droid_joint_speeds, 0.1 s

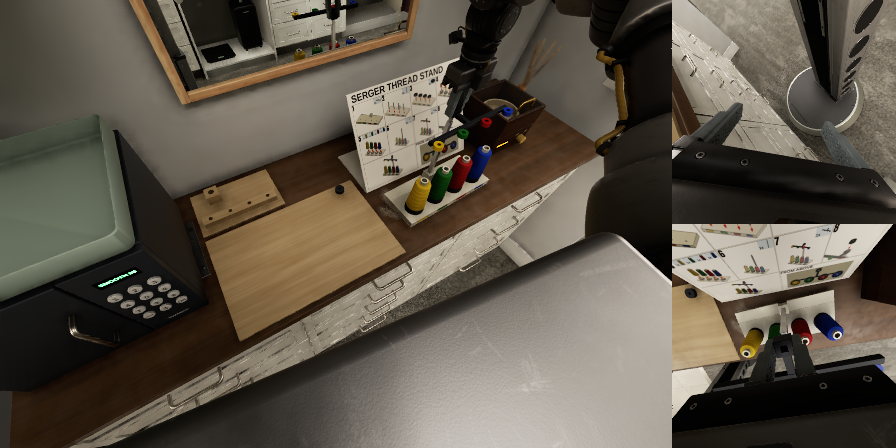R joints 110 43 -132 58 -72 26 -86, 591 -545 1177, 1 -1 -100, 17 -98 1, 23. L joints -32 39 -7 124 -72 -20 134, 123 201 910, -9 -66 -75, -57 65 -51, 110. Torso joints 938. Base. Head -22 57. Camera 115 -26 1621, 50 -20 -84, -37 -93 0

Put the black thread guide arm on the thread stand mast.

[-0.11, 0.01, 0.02, -0.03, 0.09, -0.03, 0.01, 1.00, -0.01, 0.00, 0.00, 0.00, 0.00, 0.00, -0.01, 0.00, 0.000, 0.000, 0.000, 0.00, 0.00, 0.00]
